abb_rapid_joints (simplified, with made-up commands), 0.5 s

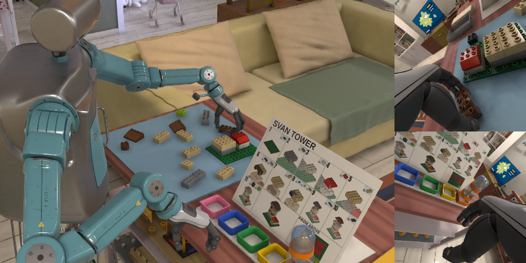R joints -3 60 -1 138 37 -77 42, 385 -321 947, 0 0 -100, 100 0 0, 57, tips 15 10 124, 21 83 125, 4 83 125. L joints 47 39 -19 43 72 -60 -55, 577 461 831, 0 0 -100, -88 48 0, 66, tips 15 -6 124, 21 -87 126, 4 -86 125. Torso joints 338. Base. Camera 308 -1316 1852, 7 86 -50, 100 -8 1
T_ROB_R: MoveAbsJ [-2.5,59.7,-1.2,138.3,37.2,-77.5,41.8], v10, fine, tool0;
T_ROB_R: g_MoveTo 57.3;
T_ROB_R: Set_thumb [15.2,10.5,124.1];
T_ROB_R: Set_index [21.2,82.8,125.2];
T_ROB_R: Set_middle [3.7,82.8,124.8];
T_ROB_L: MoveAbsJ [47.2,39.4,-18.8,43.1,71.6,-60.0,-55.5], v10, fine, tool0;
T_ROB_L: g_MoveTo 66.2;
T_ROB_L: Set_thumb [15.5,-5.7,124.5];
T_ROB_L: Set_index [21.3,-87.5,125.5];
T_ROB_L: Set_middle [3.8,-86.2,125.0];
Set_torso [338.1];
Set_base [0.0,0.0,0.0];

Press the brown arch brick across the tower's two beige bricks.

T_ROB_R: g_MoveTo 57.4;
T_ROB_R: Set_thumb [15.4,10.0,124.1];
T_ROB_R: Set_index [21.1,82.9,125.2];
T_ROB_R: Set_middle [3.7,83.0,124.8];
T_ROB_L: MoveAbsJ [47.5,38.9,-18.8,41.9,71.6,-59.5,-56.4], v10, fine, tool0;
T_ROB_L: g_MoveTo 43.2;
T_ROB_L: Set_thumb [17.3,-41.2,119.4];
T_ROB_L: Set_index [20.2,-65.6,123.5];
T_ROB_L: Set_middle [3.8,-74.0,123.9];
Set_base [-0.1,0.1,0.0];
